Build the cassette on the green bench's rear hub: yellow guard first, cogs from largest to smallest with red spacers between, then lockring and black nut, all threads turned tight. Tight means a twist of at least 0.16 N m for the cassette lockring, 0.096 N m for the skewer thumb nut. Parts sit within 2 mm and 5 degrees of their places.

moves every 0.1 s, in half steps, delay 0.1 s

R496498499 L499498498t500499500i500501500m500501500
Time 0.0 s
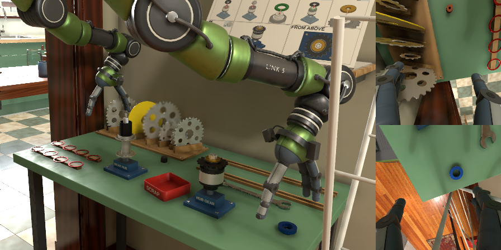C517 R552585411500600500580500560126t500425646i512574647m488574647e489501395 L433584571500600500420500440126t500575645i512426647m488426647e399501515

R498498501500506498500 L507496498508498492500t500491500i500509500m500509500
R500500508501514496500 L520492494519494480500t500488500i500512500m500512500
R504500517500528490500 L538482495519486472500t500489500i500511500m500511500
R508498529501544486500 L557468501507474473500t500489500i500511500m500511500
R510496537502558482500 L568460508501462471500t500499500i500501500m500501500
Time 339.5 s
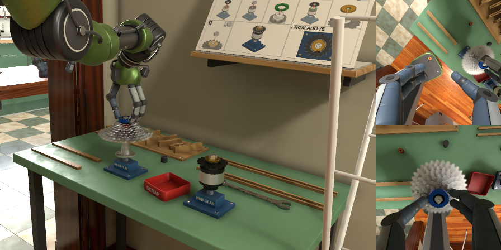C517 R460569497501600500589499454043t500469645i512529647m488530647e444508407 L413537498500600501600500505050t500534645i512467647m488467646e351523435

R497496497500358502500t500504500i500495500m500496500
R497496495500360500500t500505500m500495500
R497496495500368502500i500495500m500495500
R497496495500410502500t500499500i500495500m500495500
R499496496500464502500t500499500i500498500m500495500
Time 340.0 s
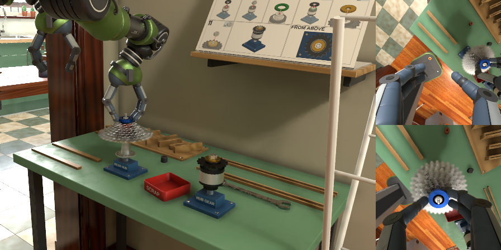C517 R460569497500600500585500552036t500472646i512525647m488526647e448492425 L413537498500600501600500505050t500534645i512467647m488467646e350523435

R499498496500532500500t500503499i500498499m500498499
R499498496500584500500t500508498i500495498m500495498
R499498496500620500500t500512497i500492498m500492498
R499498496500634500500i500492498m500492498
R499498498500640500500m500492498
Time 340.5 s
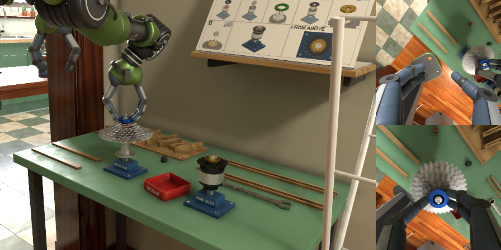C517 R460569498501600500599499515033t500474645i512523646m488524647e448496422 L413537497500600501600500505050t500534645i512467647m488467646e350523435

R499498498502642500500
R499498498502644500500i500492498m500491498
R499498498502642500500
R499498498502640500500
R498498500504630501500t500508498i500494498m500494498
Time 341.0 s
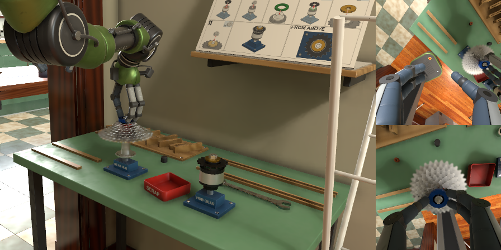C517 R460569497500600498562498422032t500474645i512523646m488524647e442510404 L413537498500600501600500505050t500534645i512467647m488467646e351523435

R498498500504594499500t500503499i500498499m500498499
R498496500504546499500t500499500i500501500m500501500
R496498499502474499500t500498500i500502500m500502500
R497498497500416500500t500497500i500503500m500503500
R499498498500378500500t500496500i500503500m500503500
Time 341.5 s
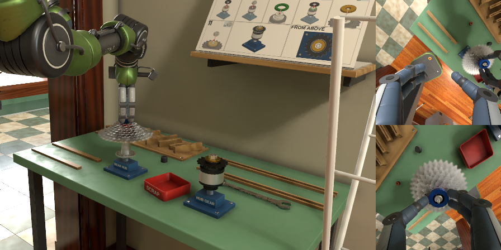C517 R460569497500600500529500404036t500472645i512526646m488526647e438514398 L413537497500600501600500505050t500534645i512467647m488467646e351523435

R500498500502364500500
R500496500502358500500t500499500i500503500m500503500
R498496500502358500500
R499496498501358502500
R497496497500360502500t500503501i500496500m500495500
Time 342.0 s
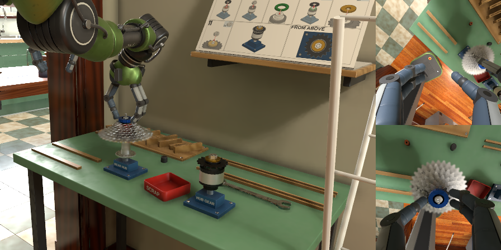C517 R460569497501600500597499474043t500469645i512529647m488530647e445506410 L413537498500600501600500505050t500534645i512467647m488467646e351523435

R499496496500360502500t500504501i500495500
R497496495500368502500t500504500i500495500m500495500
R497496495500408502500t500505500i500495500m500495500
R497496495498464501500t500501500i500495500m500498500
R499496496500532500500t500502499i500498499m500498499
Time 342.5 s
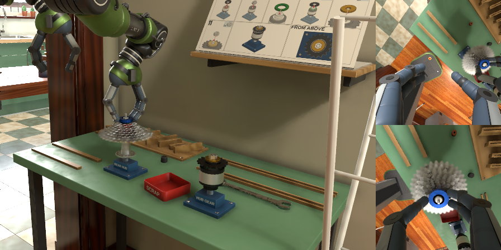C517 R460569497500600500581500559035t500473646i512525647m488525647e448490428 L413538498500600501600500505050t500534645i512467647m488467646e350523435

R499498496500584500500t500506498i500496499m500495498
R499498496500620500500t500511497i500493498m500491498
R499498496500634500500t500511497i500493498m500490497
R499498498500640500500t500511497i500493498
R499498498502642500500m500490497
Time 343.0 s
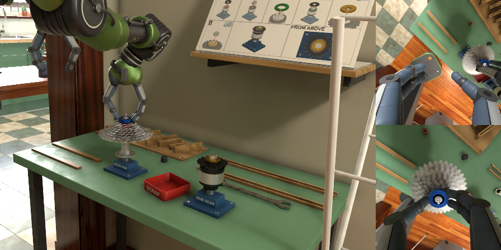C517 R460569498501600499600499495032t500474645i512523646m488524647e447499418 L413537497500600501600500505050t500534645i512467647m488467646e350523435

R499498498502644500500i500493498
R499498498504644501500
R499498498504640501500
R498498500504628501500
R498498500504590501500
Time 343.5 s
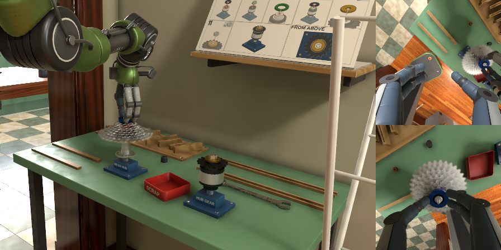C517 R460569497500600499545499411032t500474645i512523646m488524646e441512402 L413537498500600501600500505050t500534645i512467647m488467646e351523435

hold
hold
hold
hold
R498498500500504498500t500507498i500494498m500493498
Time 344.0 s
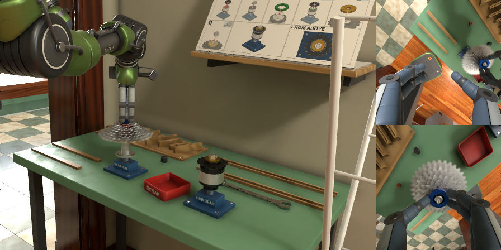C517 R460569497499600500517500402032t500475645i512523646m488524646e438514398 L413537497500600501600500505050t500534645i512467647m488467646e351523435

R498498500500500498500t500502500i500498500m500497500
R496498499500460500500t500499500i500501500m500501500
R497498497500412500500t500498500i500502500m500502500
R497498497500378500500t500497500i500503500m500503500
R499498498502364500500t500497500i500503500m500504500
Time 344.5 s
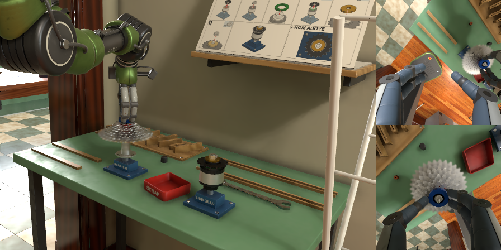C517 R460569497500600499536499407036t500473645i512525647m488526647e439513399 L413537497500600501600500505050t500534645i512467647m488467646e351523435

R500498500501360502500t500497500
R500498500501358502500t500499500i500503500
R499496498501358502500t500499500
R497496497500358502500t500504500i500495500m500495500
R497496495500358500500i500495500
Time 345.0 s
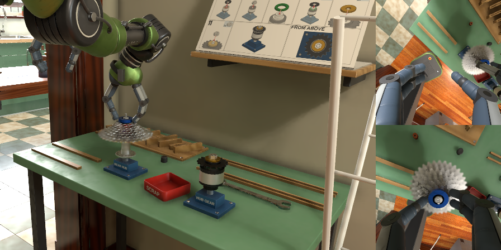C517 R460569497501600500600499494042t500470645i512529647m488529647e446503414 L413537498500600501600500505050t500534645i512467647m488467646e351523435

R497494495500368502500t500504500i500495500m500495500
R497494495500410502500t500499500i500495500m500495500
R499496496500464502500t500501500i500499500m500499500
R499498496500532500500t500504499i500497499m500496499
R499500498500584500500t500509498i500494498m500494498
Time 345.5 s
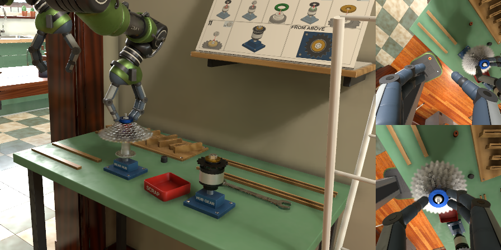C517 R460569497500600500581500558035t500472645i512524647m488525647e448489428 L413538498500600501600500505050t500534645i512467647m488467646e350523435

R499498498500620500500t500507498
R499498498500634500500t500508498i500494498m500493498
R499498498500640500500t500508498i500494498m500493498
R499498498502642500500t500509498i500493498m500492498
R499498498502642500500
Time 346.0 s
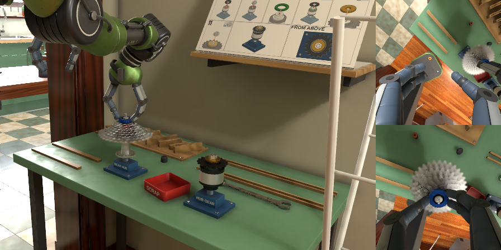C517 R460569498501600499596499474032t500474645i512523646m488524647e446502415 L413537497500600501600500505050t500534645i512467647m488467646e350523435

R499498498504642501500t500510497i500492498m500491497
R499498498502638500500
R498498500504628501500t500507498i500494498m500493498
R498498500502592500500t500502500i500498500m500498500
R498500500502544499500t500499500i500501500m500501500
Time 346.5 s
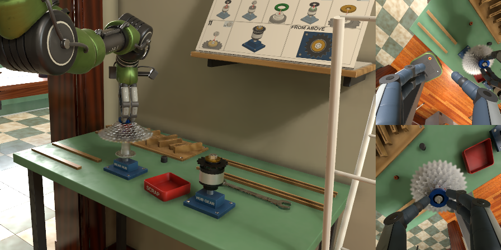C517 R460569497500600499529499404031t500475644i512523646m488523646e439513400 L413537497500600501600500505050t500534645i512467647m488467646e351523435

R498500500500474498500t500497500i500502500m500503500
R497500497500416498500t500496500i500503500m500504500
R499500498500378500500t500496500i500503500m500504500
R499498498502362500500
R498496500501358502500i500503500m500502500
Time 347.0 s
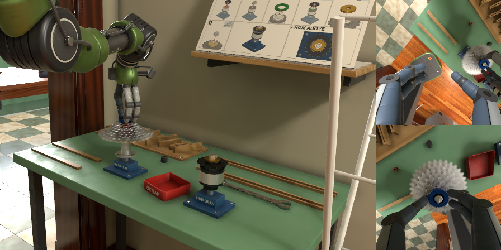C517 R460569497501600499554499416039t500471645i512526647m488527646e440512401 L413537498500600501600500505050t500534645i512467647m488467646e351523435

R499496498501358502500
R499496498500358502500t500499501i500502500m500501500
R499496498500360502500t500503501i500495500m500496500
R497496497500360502500t500504501i500495500m500495500
R497496495500368502500t500505500i500495500
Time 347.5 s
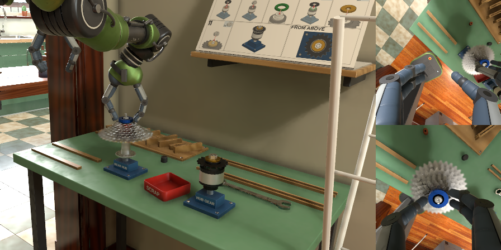C517 R460569497501600500599499516039t500471646i512527647m488528646e447499418 L413537498500600501600500505050t500534645i512467647m488467646e351523435

R497496495500408502500t500501500i500495500m500495500
R497496495500464500500i500495500m500501500
R499496496500532500500t500505499i500497499m500497499
R499498496500586500500t500509497i500495498m500494498
R499498496500620500500t500512496i500492497m500491497
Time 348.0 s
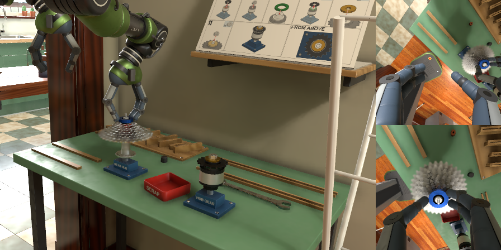C517 R460569498500600500584500555035t500473646i512524647m488525647e448490427 L413538498500600501600500505050t500534645i512467647m488467646e350523435

R499498496500634500500t500511497m500491498
R499498496500640500500
R499498498501644502500t500506499i500495499m500494499
R499500498501644502500t500504499i500497499m500496499
R499500498502644500500
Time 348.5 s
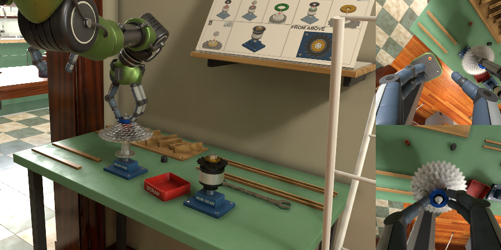C517 R460569498501600499589499454032t500475645i512523646m488525646e445505411 L413537498500600501600500505050t500534645i512467647m488467646e351523435

R499500498502640500500
R499498498504630501500t500503499i500498499m500497499
R496498499504594499500t500501500i500499500m500499500
R498498500504546499500t500499500i500501500m500501500
R498500500502476499500t500498500i500502500m500503500
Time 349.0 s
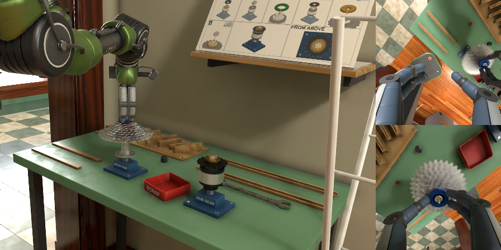C517 R460568497500600499520499402033t500474645i512523646m488524646e438514398 L413537497500600501600500505050t500534645i512467647m488467646e351523435

R499500498502416500500t500496500i500504500m500504500
R499500498500378500500m500504500
R498498500502364500500
R498496500502360500500i500503500
R499496498501358502500t500499500
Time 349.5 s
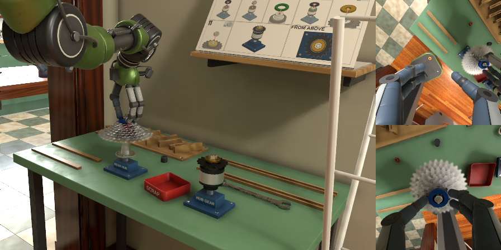C517 R460569497501600499577499436041t500470645i512527646m488529646e442510404 L413537498500600501600500505050t500534645i512467647m488467646e351523435

R499496498501358502500
R499496498500358502500t500503500i500496500m500496500
R497496497500358502500t500504500
R497494495500368502500m500496500
R497494495500410502500t500499500i500496500m500496500
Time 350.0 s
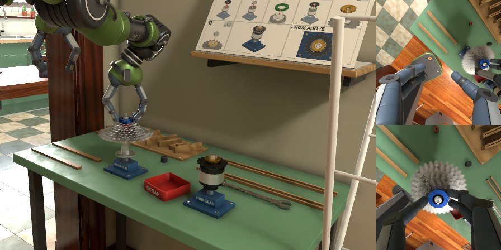C517 R460569497501600501593499536037t500472645i512526646m488526646e448496422 L413537498500600501600500505050t500534645i512467647m488467646e351523435

R497496495500464502500i500496500m500496500
R499498496500532500500i500496500m500501500
R499500496500584500500i500499500m500501500
R499500496500620500500t500504499i500498499m500497499
R499498496500636500500t500508499i500495499m500493499
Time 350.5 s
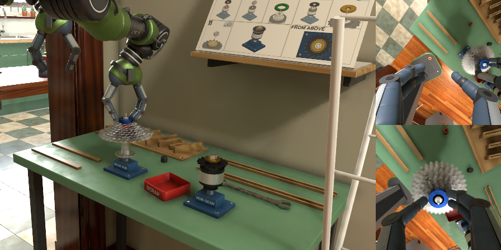C517 R460569498500600500590500543036t500471645i512523646m488526647e448493425 L413538498500600501600500505050t500534645i512467647m488467646e350523435

R497498497500642502500t500511497i500493498m500491498
R497498497501644502500t500509498i500493498
R499498498501644502500t500509498i500492498m500492498
R499498498502642500500t500503500i500495499m500495499
R499498498502640500500i500496499m500496499
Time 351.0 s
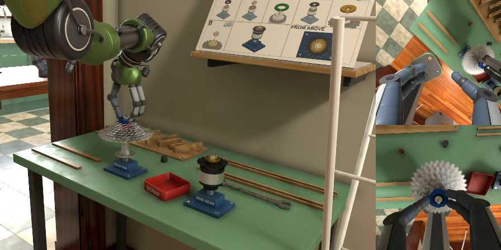C517 R460569497501600499577499437031t500475644i512522646m488523646e444508407 L413537497500600501600500505050t500534645i512467647m488467646e351523435

R498498500504630501500
R496498501504590501500
R498498501504548499500
hold
hold
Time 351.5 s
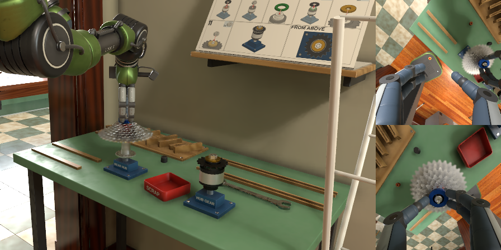C517 R460569497500600499518499402031t500474645i512522646m488523646e438514398 L413537497500600501600500505050t500534645i512467647m488467646e351523435

hold
R498498500502500500500
hold
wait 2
R498498500500504500500t500502500i500498500m500498500
R496498499500500500500t500499500i500499500m500499500
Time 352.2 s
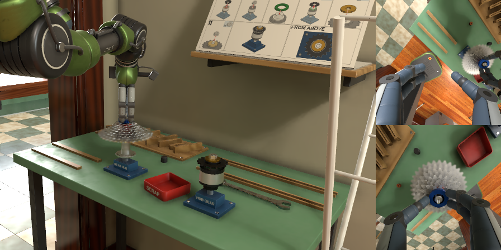C517 R460569497500600500517500401031t500474645i512522646m488524646e438514398 L413537497500600501600500505050t500534645i512467647m488467646e351523435

R496500499500460500500t500498500i500502500m500502500
R496500499500412500500t500497500i500503500m500503500
R498500500502376500500t500496500i500504500m500504500
R498498500502362500500
R498496500501360502500t500499500m500502500
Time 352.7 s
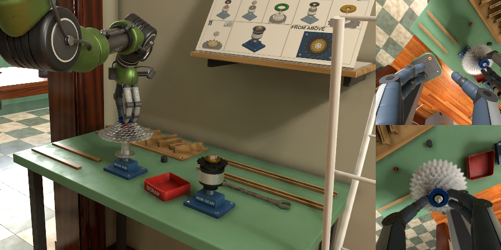C517 R460569497501600499562499422039t500471645i512527647m488527647e440512401 L413537497500600501600500505050t500534645i512467647m488467646e351523435

R499496498501358502500i500503500m500502500
R499496498501358502500t500499500
R499496498501358502500t500504500i500496500m500496500
R499496496500360502500m500495500
R497496495500368502500t500504500m500495500
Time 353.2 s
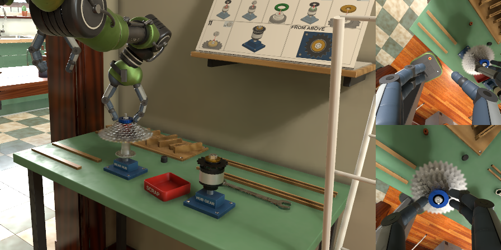C517 R460569497501600501599499516039t500471645i512527647m488527647e447499418 L413537498500600501600500505050t500534645i512467647m488467646e351523435

R497496495498410501500t500499500i500495500m500495500
R497496495498464500500i500499500m500499500
R499496496500532500500t500504499i500497499m500497499
R499498498500584500500t500509498i500494498m500494498
R499498496502620500500t500512497i500492497m500492497
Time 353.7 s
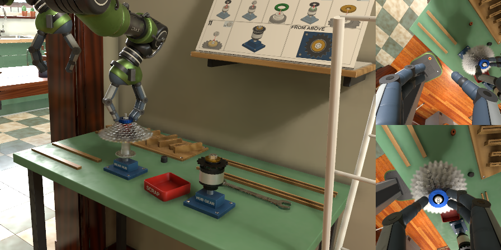C517 R460569498500600500587500550034t500473645i512524646m488524647e448489428 L413538498500600501600500505050t500534645i512467647m488467646e350523435

R499498496500634500500t500510497i500493498m500492498
R499498496502640500500t500506499i500496499m500494499
R499500498501642502500t500503500i500498500m500496500
R499502498501644502500t500502500i500498500
R499504498502642500500i500498500
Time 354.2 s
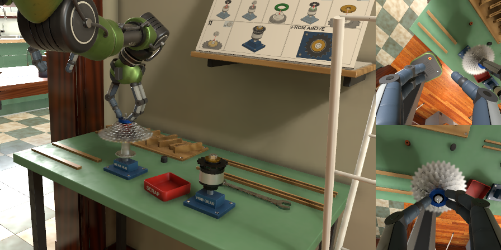C517 R460568498501600499593499464027t500478644i512521645m488522646e445505411 L413537497500600501600500505050t500534645i512467647m488467646e351523435

R499504498502638500500
R499502498502628499500m500496499
R498502500502594500500t500500501i500501500m500499499
R498504500502546499500t500495501i500506501m500505500
R496504499502476499500t500492501i500509501m500508500
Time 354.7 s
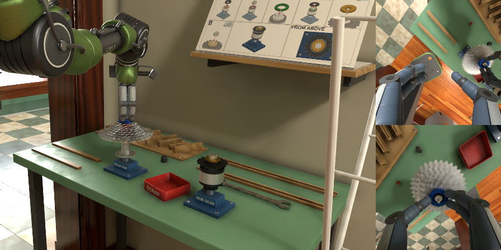C517 R460568497499600499520500402027t500478644i512521646m488522646e438514398 L413537497500600501600500505050t500534645i512467647m488467646e351523435

R497504497500416498500t500491501i500509501m500508501
R499502498500378500500i500508501
R500496500502362500500t500498500i500503500
R498496500501358502500
R499496498501358502500
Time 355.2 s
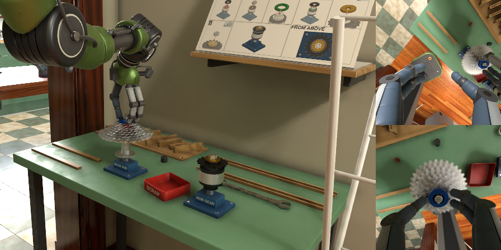C517 R460569497501600499577499436044t500469645i512531647m488530647e442510404 L413537498500600501600500505050t500534645i512467647m488467646e351523435

R499496498501358502500
R499496498501360502500t500504500i500496500m500495500
R499496498500360502500t500505500i500495500
R497496495500368502500m500494500
R497494495500408502500t500499500i500495500m500494500
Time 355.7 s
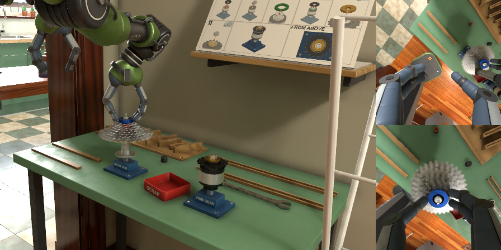C517 R460569497500600501597499526039t500472645i512528646m488527647e448496422 L413537498500600501600500505050t500534645i512467647m488467646e351523435

R497496495500464500500t500499500i500495500m500494500
R499498496500532500500i500495500m500499499
R499500496500584500500i500495500m500500499
R497500495500620500500t500504499i500498499m500495498
R497498495500636500500t500508498i500496498m500491498
